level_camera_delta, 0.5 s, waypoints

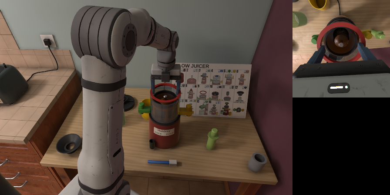R 62 509 647, 0 100 0, 99 0 -11, 91. Base. Camera 816, -2 64 77, 100 4 0

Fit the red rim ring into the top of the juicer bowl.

R500515499500500500503 B500500500
